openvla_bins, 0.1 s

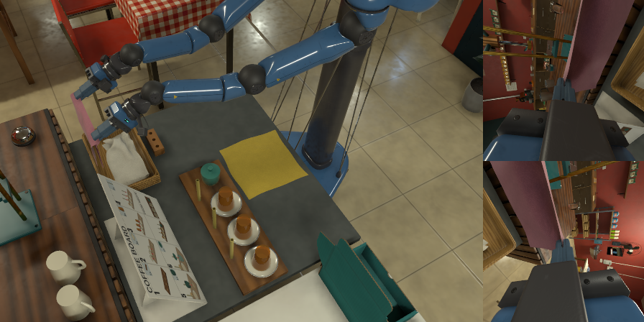R -542 -219 1435, -81 58 9, -36 -38 -85, 2. L -450 -78 1336, -80 59 8, 36 37 86, 2. Base. Camera 2130, 3 -59 -81

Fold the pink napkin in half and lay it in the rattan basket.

128 133 135 128 128 128 0 128 133 135 128 128 128 0 128 128 128
